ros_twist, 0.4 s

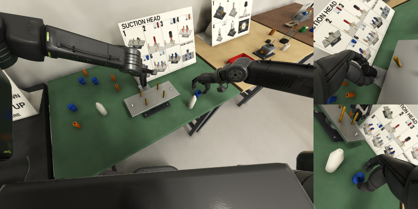R 496 -245 50, 0 0 -100, 73 68 0, 41, tips 13 12 104, 20 66 106, 5 67 105, -8 34 55, -18 33 50. L 540 35 90, -2 0 -100, -99 13 1, 34, tips 13 -16 104, 20 -63 105, 5 -62 105, -8 -34 55, -18 -33 50. Base. Camera 124 -4 506, 54 -4 -84, -7 -100 0

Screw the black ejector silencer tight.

right_twist: {linear: {x: 0.000, y: -0.002, z: 0.000}, angular: {x: 0.00, y: 0.00, z: 0.00}}
right_gripper: {position: 0.041}
right_thumb: {thumb_x: 0.000, thumb_y: 0.000, thumb_z: 0.000}
right_index: {index_x: 0.000, index_y: 0.000, index_z: 0.000}
right_middle: {middle_x: 0.000, middle_y: 0.000, middle_z: 0.000}
right_ring: {ring_x: 0.000, ring_y: 0.000, ring_z: 0.000}
right_little: {little_x: 0.000, little_y: 0.000, little_z: 0.000}
left_twist: {linear: {x: -0.001, y: -0.005, z: 0.001}, angular: {x: 0.00, y: -0.01, z: 0.47}}
left_gripper: {position: 0.025}
left_thumb: {thumb_x: 0.003, thumb_y: -0.010, thumb_z: -0.001}
left_index: {index_x: 0.000, index_y: 0.006, index_z: 0.000}
left_middle: {middle_x: 0.000, middle_y: 0.004, middle_z: 0.000}
left_ring: {ring_x: 0.000, ring_y: 0.000, ring_z: 0.000}
left_little: {little_x: 0.000, little_y: 0.000, little_z: 0.000}
cmd_vel: {linear: {x: 0.000, y: 0.000}, angular: {z: 0.000}}
